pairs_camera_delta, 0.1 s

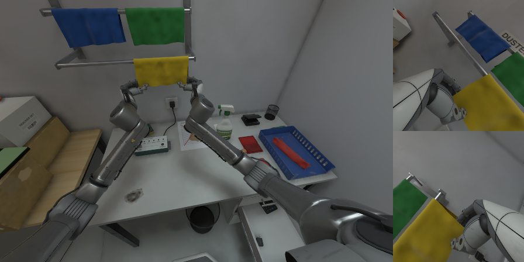R -66 -237 692, -77 -44 46, 63 -53 56, 24, tips 15 31 134, 25 72 135, 7 71 135, -11 73 131. L -252 -218 670, 49 -59 64, 87 34 -35, 26, tips 15 -30 134, 25 -72 135, 6 -71 135, -11 -72 131. Base. Head -11 43. Camera 1455, 0 -73 -68

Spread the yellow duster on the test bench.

R: grip=-8 thumb thumb_x=+1 thumb_y=+3 thumb_z=+0 index index_x=+0 index_y=-4 index_z=+0 middle middle_x=+0 middle_y=-5 middle_z=+0 ring ring_x=+0 ring_y=-4 ring_z=+0 | L: position x=+0 y=+0 z=+0 grip=-7 thumb thumb_x=+1 thumb_y=-2 thumb_z=+0 index index_x=+0 index_y=+4 index_z=+0 middle middle_x=+0 middle_y=+5 middle_z=+0 ring ring_x=+0 ring_y=+4 ring_z=+0 | base forward=+0 left=+0 turn_left=+0.0
